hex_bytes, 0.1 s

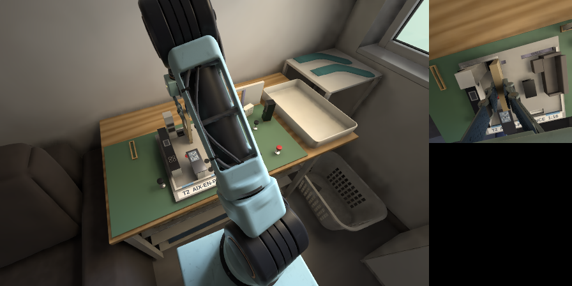R -129 548 600, 0 100 0, 91 0 40, 14. Base. Camera 729, 0 78 63, 100 0 0

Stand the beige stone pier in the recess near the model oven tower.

8017FF824800800800FF9800800800
